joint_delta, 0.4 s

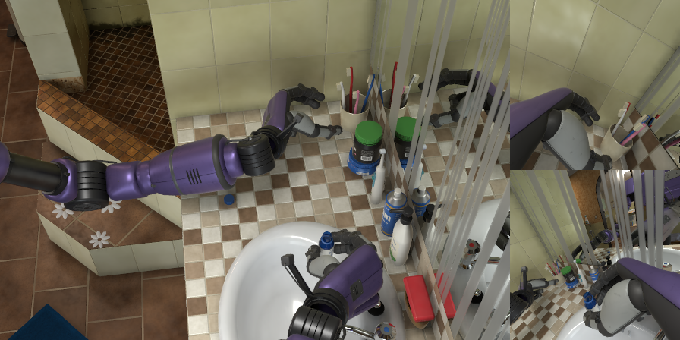R joints 85 16 -98 76 85 -19 65, 862 201 1041, -20 76 -62, 97 26 -1, 28, tips 26 54 217, 42 107 219, 11 108 219, -17 75 98, -39 73 89. L joints 28 20 -9 85 -36 -76 134, 945 701 935, 83 25 -50, 29 -96 0, 96, tips 26 -21 217, 42 -143 219, 11 -143 219, -17 -70 115, -38 -68 104. Torso joints 530. Camera 651 -658 2458, 4 61 -79, 99 -11 -4

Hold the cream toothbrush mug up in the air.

R503499495503485502518485t501516496i499493498m500492497r500500500l501499500 L531480494450469490524501t500500500i500501500m500500500r500500500l500500500
